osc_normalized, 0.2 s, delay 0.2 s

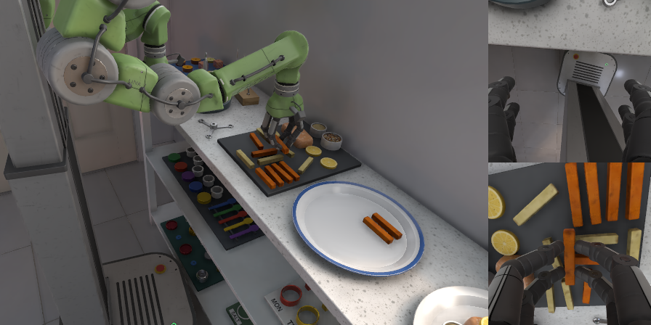R 463 -105 69, 8 2 -100, -100 -3 -8, 10, tips 18 -13 146, 18 13 146, -18 13 146, -18 -13 146. L 184 189 70, 0 0 -100, 22 -98 0, 126, tips 18 74 147, 18 -74 147, -18 -74 147, -18 74 147. Base. Camera 30 -806 565, 35 74 -58, 93 -37 9

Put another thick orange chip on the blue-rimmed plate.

[0.127, -0.272, -0.012, 0.006, -0.045, 0.021, 1.00, 0.000, 0.000, 0.000, 0.000, 0.000, 0.000, 0.000, 0.000, 0.000, 0.000, 0.000, 0.000, 0.000, 0.000, 0.000, 0.000, 0.000, 0.000, -1.00, 0.000, 0.000, 0.000, 0.000, 0.000, 0.000, 0.000, 0.000, 0.000, 0.000, 0.000, 0.000, 0.000, 0.000, 0.000]
